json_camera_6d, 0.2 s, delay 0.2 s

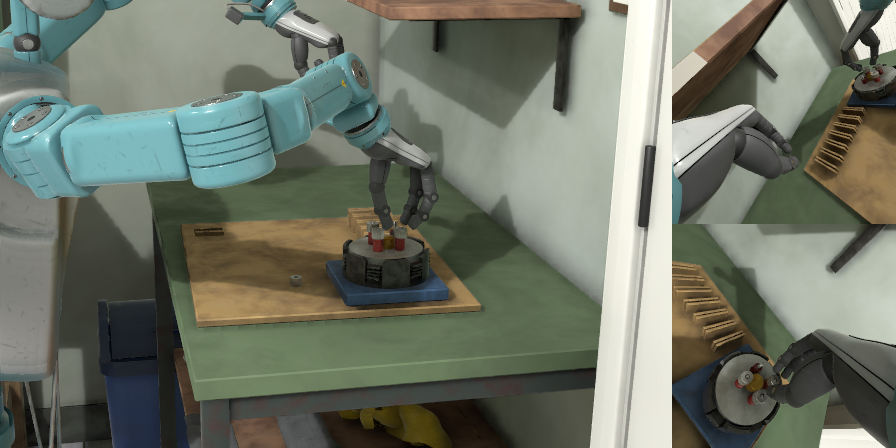R 88 -8 1549, -1 96 29, 90 -11 41, 18, tips 15 29 124, 24 60 125, 6 64 126. L -19 -218 1830, 16 96 24, -95 8 31, 1, tips 16 -35 124, 16 -59 125, 7 -43 74. Base. Camera 561, 1 -96 -29
{"right": {"position": [0.088, -0.008, 1.549], "rotation": [-0.428, -0.267, 0.864, 0.904, -0.112, 0.413], "gripper": 0.018, "thumb": [0.015, 0.029, 0.124], "index": [0.024, 0.060, 0.125], "middle": [0.006, 0.064, 0.126]}, "left": {"position": [-0.019, -0.218, 1.830], "rotation": [-0.277, 0.277, -0.920, -0.948, 0.077, 0.308], "gripper": 0.001, "thumb": [0.016, -0.035, 0.124], "index": [0.016, -0.059, 0.125], "middle": [0.007, -0.043, 0.074]}, "base": [0.000, 0.000, 0.000]}

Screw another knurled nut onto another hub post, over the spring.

{"right": {"position": [0.088, -0.010, 1.548], "rotation": [-0.428, -0.267, 0.864, 0.904, -0.113, 0.413], "gripper": 0.007, "thumb": [0.015, 0.036, 0.124], "index": [0.024, 0.057, 0.126], "middle": [0.006, 0.057, 0.125]}, "left": {"position": [-0.019, -0.218, 1.830], "rotation": [-0.277, 0.278, -0.920, -0.948, 0.077, 0.308], "gripper": 0.001, "thumb": [0.016, -0.034, 0.124], "index": [0.016, -0.059, 0.125], "middle": [0.007, -0.043, 0.074]}, "base": [0.000, 0.000, 0.000]}
